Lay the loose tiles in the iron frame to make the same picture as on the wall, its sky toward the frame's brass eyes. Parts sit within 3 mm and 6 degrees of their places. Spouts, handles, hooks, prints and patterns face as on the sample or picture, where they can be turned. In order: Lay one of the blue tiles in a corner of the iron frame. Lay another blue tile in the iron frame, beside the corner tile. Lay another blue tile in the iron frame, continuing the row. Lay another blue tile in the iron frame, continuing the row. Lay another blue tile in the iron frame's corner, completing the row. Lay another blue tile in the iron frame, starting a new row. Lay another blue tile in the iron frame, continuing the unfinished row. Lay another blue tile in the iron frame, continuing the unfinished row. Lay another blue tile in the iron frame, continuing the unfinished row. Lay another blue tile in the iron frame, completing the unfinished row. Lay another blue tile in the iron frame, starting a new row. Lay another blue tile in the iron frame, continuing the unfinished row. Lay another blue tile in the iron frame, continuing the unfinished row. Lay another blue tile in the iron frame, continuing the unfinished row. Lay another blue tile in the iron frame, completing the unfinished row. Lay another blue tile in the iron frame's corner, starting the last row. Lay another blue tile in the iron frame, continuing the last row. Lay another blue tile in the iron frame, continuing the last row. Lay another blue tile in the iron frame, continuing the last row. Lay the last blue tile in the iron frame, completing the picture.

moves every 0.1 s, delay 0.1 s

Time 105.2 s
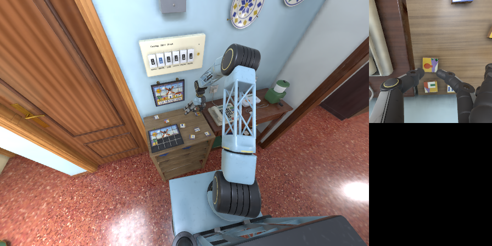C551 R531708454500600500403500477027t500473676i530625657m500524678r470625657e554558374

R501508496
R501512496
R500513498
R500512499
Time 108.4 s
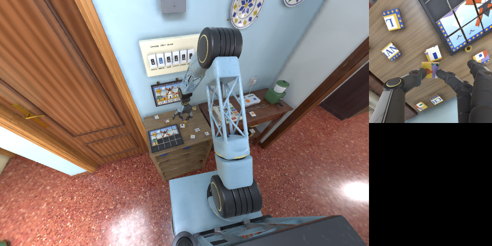C551 R495702420500600500408500540022t500479675i530595676m500524678r470594677e522539358

R453500456499524500500
R452499456500525500500
R452500456499525500500
R453500456499525500500
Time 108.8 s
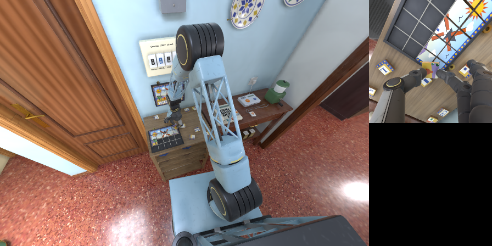C551 R476702402500600500428500569022t500479675i530595676m500524678r470594677e504535348

R454500456499524500500
R454502456500524500500
R456504458500523499500
R463507466500519499500
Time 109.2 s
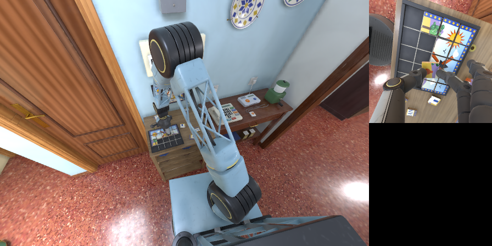C551 R457703385500600500455500589022t500479675i530595676m500524678r470594677e488533336

R472509475500514500500
R484510485500509501500
R492510492
R497506497
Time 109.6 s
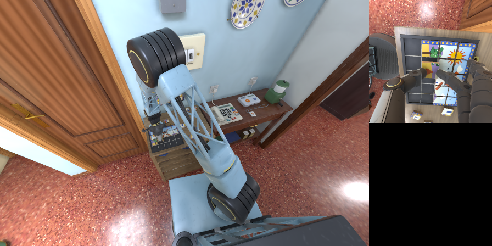C551 R449706378500600500468500595022t500479675i530595676m500524678r470594677e480536331

R499503499500501500500
hold
hold
hold
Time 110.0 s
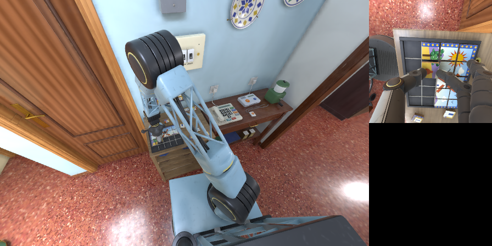C551 R449707378500600500469500595022t500479675i530595677m500524678r470594677e479536331

hold
hold
R501505500500499500500
R501510499
R501511499500499500500
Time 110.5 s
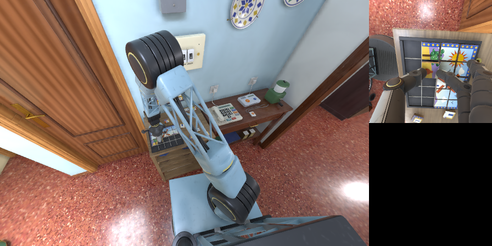C551 R449709377500600500468500595022t500479675i530595677m500524678r470594677e479537333

R500508500r500501499
R500505501t500504499i500508496m500491498r500508496
R500503500t500499500i500520488m500496500r500517491
R500501500t500495500i500521487m500500501r500526483
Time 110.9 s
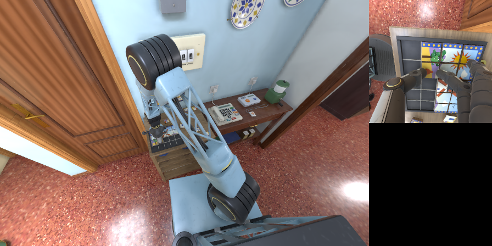C551 R449712377500600500468500595022t500478676i530602673m500523678r470601673e478539334

Rt500495500i500516489m500501500r500522485
R500495500t500495500i500514490m500502500r500515489
R501490501t500497500i500510492r500507494
R506484504500501500500t500499500
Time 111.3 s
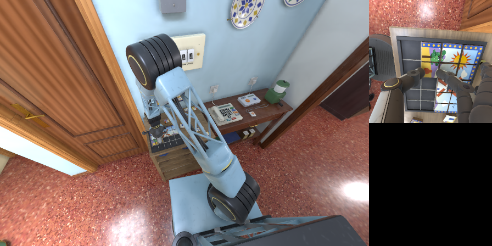C551 R449710377500600500468500595028t500473676i530622659m500524678r470624657e479538333

R513482511
R523483521500503500500
R532486529499505500500r500503497
R541490537500506500500r500503497
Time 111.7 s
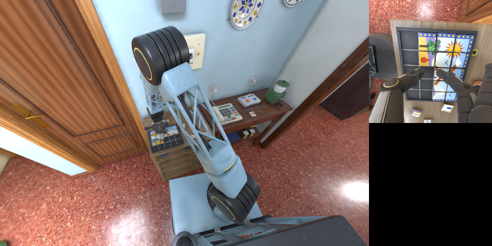C551 R459703386500600500473500596028t500473676i530625657m500525678r470619662e486534334

R547494542500506500500r500506495
R550497545500507500500
R550500545500507500500
R549502544500507500500
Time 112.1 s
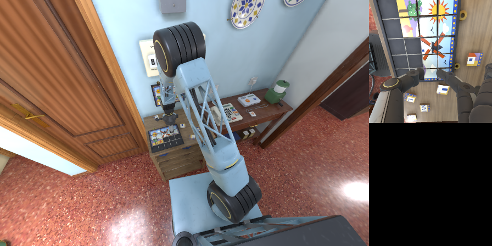C551 R476702402500600500481500598028t500473676i530625657m500525678r470624658e497535344

R547504542500507500500
R539508535500506500500
R530511525500504500500
R517512516501502500500
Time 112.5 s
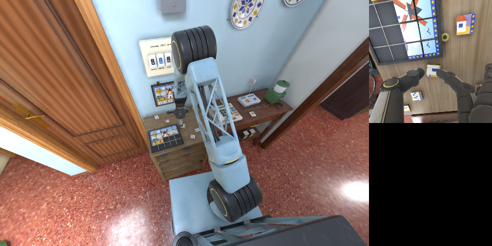C551 R492705416500600499489501599028t500473676i530625657m500525678r470625657e506539353

R509511508
R503508503
hold
R500501500
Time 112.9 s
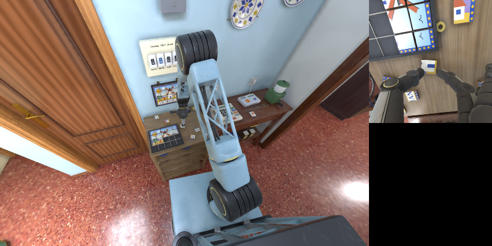C551 R495708418500600500489500599028t500473676i530625657m500525678r470625657e507542356

hold
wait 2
R501509498
R501517497
R501519498
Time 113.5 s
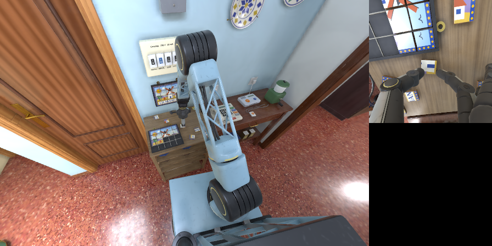C551 R495710418500600500489500599028t500473676i530625657m500525678r470625657e506544358

R500511500500501500500t500501500m500498500
R500505500t500505500m500495500
Rm500499500
hold
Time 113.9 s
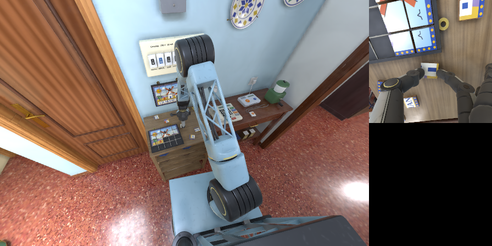C551 R495714418500600500490500600027t500474676i530625657m500524678r470625657e506546359

Rt500505500
Rt500505500
Rt500505500
Rt500506500m500498500
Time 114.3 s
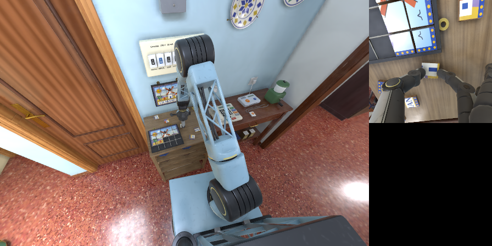C551 R495714418500600500490500600026t500477676i530625657m500526679r470625657e506546359

Rt500503499i500499501m500494498
Rt500506498i500494505m500488497r500497503
Rt500509497i500493506m500484495r500492507
Ri500492506r500491508
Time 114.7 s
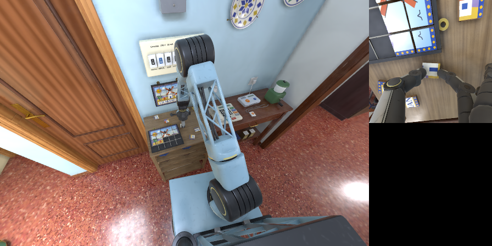C551 R495714418500600500490500600022t500479676i530622659m500524678r470623658e506546359

R501502499i500492506r500491507
R501501499i500492506r500491507
R501500499i500492505r500492505
R500497500t500507497i500492505r500493505
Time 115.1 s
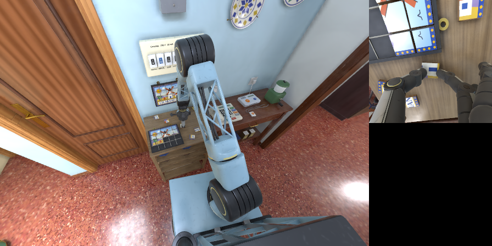C551 R495714417500600500490500600021t500479676i530613666m500524678r470613667e506545359

R500492500500499500500i500492505
R498483498500494500500i500492505r500495503
R496476495500488500500i500492505r500498501e501484485
R492476492500478500500i500491504e503482484
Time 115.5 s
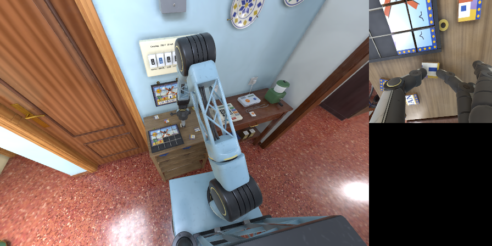C551 R495709417500600500485500599021t500479676i530603672m500524678r470605672e507541355

R488481488500469500500r500498501e507485488
R484487484500459500500e512487492
R483491482500453500500
R482495481500450500500i500499501r500497501
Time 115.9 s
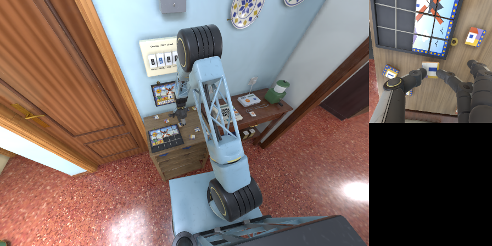C551 R490702412500600500442500581021t500479676i530595676m500524678r470604673e511536351

R482499480500450500500
R481500481500450500500r500497501
R481500480500450500500r500496502
R482500480500451500500r500495502
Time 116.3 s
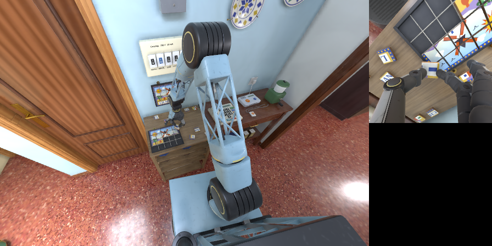C551 R482702404500600500403500524021t500479676i530595676m500524678r470600674e515534351

R483500480499451500500
R483500480499450500500
R483500481500450500500
R483499481500450501500
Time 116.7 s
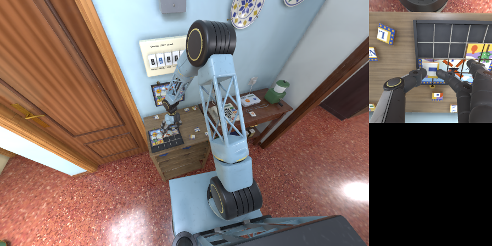C551 R475702396501600500410500456021t500479676i530595676m500524678r470595676e518535353

R483499480500451501500
R483500481499451500500
R483501481500451500500
R483502482500451500500
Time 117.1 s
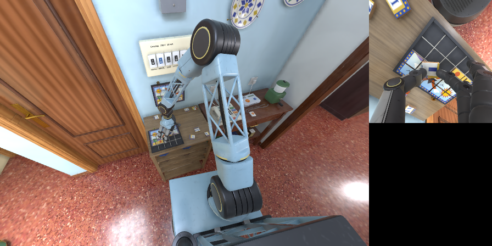C551 R468702388501600500460500409021t500479676i530595676m500524678r470595676e522536355

R485504482500454501500
R487507485499462501500
R491509489499471500500
R494510494500482500500
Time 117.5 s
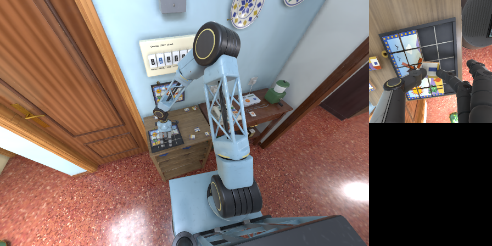C551 R462704382500600500518500402021t500479676i530595676m500524678r470595676e524540359

R497509497500491500500
R499507498500497501500
hold
R500501500
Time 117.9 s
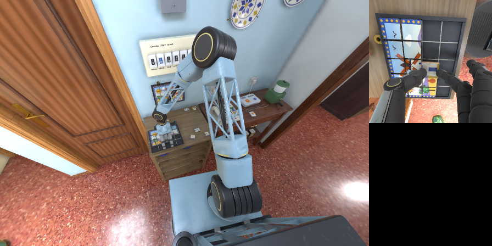C551 R461707380500600500531500405021t500479676i530595676m500524678r470595676e523542361

R500500500500500500500
hold
hold
hold
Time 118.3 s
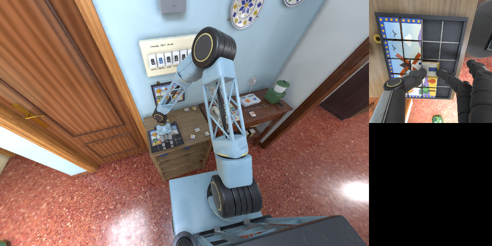C551 R461707381500600500531500405021t500479676i530595676m500524678r470595676e523542361

R500505499500499499500
R499510499500498499500
R499511499
R500508500
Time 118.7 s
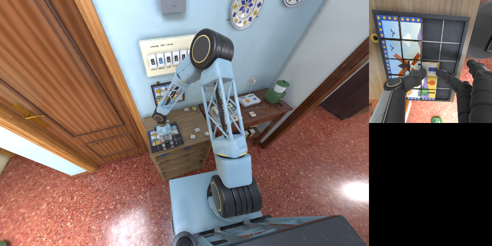C551 R461710380501600500532499405021t500479676i530595676m500524678r470595676e521544362

R501505500t500504498i500508496m500491497r500507497
R500503500t500499500i500519490m500496499r500520489
Rt500495500i500523486m500501500r500522486
Rt500495500i500520486r500520486
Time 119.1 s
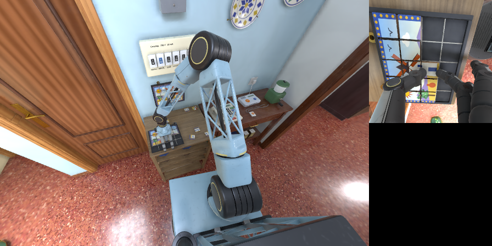C551 R461712380501600500532499405022t500478676i530611668m500523678r470611668e520545363

R500495500t500495500i500514489r500513489
R501490501t500497500r500508493
R504484505500502500500t500499500
R509482512500506500500i500501499
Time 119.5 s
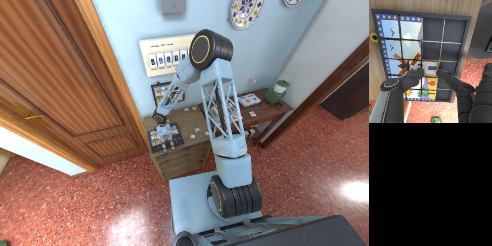C551 R461708381500600500532500405028t500473676i530624657m500524678r470624657e522543362

R516483524500511501500
R524486535500516501500
R531490544500521501500
R535494550500524500500
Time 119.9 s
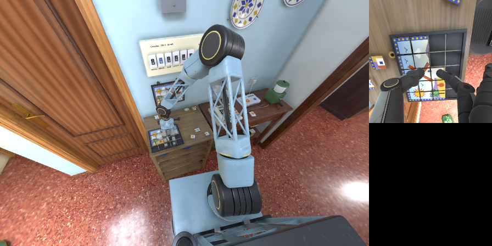C551 R470702394499600500511500401028t500473676i530624657m500524678r470624657e532541361

R537497553500525500500
R537499554500525500500
R537500554501525501500
R537500554501525501500
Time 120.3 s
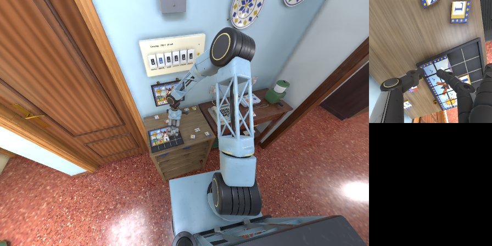C551 R485702415499600500476500403028t500473676i530624657m500524678r470624657e541544365

R537500553501525500500
R537500554501525500500
R536500553501525500500
R537500554501526500500
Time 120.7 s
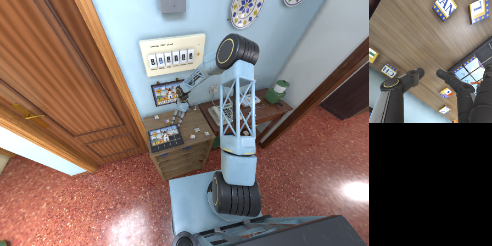C551 R500702436498600501444500417028t500473676i530624657m500524678r470624657e548550369

R537500554501525500500
R536500554501525500500
R536502553501525500500
R535504550502524500500
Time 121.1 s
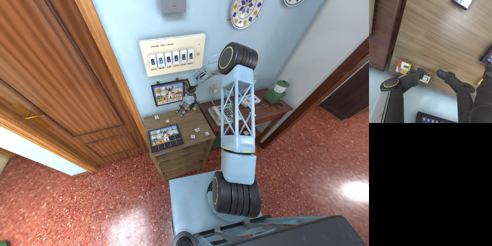C551 R514702458499600501419500442028t500473676i530624657m500524678r470624657e551559375

R529509541502519500500
R521511531501514500500
R512512519501509500500
R507511510501505500500
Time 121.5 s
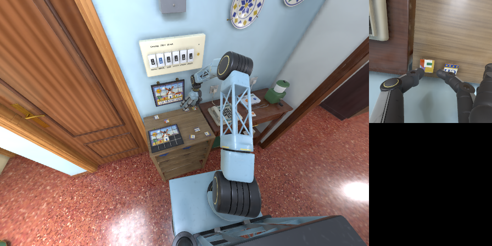C551 R524706471499600502408500461028t500473676i530624657m500524678r470624657e553569380

R503508503
hold
R499501500
hold
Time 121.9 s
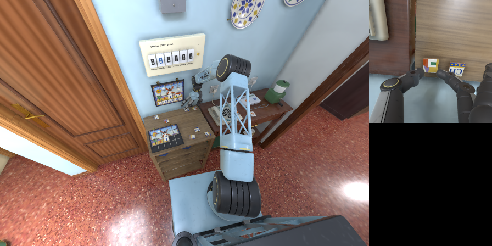C551 R525708472499600503407500463028t500473676i530624657m500524678r470624657e553570381

hold
hold
R500509499
R500518498
R500519498
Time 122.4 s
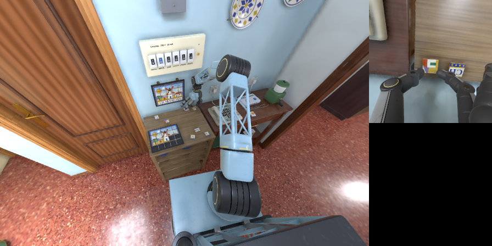C551 R524711472499600503407500462028t500473676i530624657m500524678r470624657e552572382

R499512499t500501500m500499500
Rt500505500m500495500
R500502499
Rm500495500
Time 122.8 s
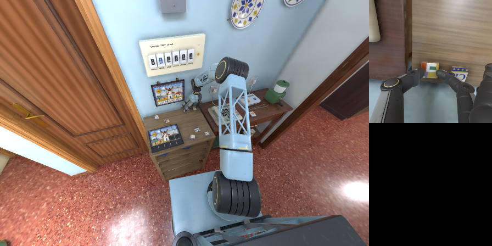C551 R524714472499600503407500462025t500475676i530624657m500523679r470624657e552574383

Rt500505500m500494500
Rt500505500
Rt500502500m500499500
Rt500503499i500499501m500494498r500499501
Rt500506497i500495504m500490496r500497503
Rt500508497i500493506m500486495r500494505
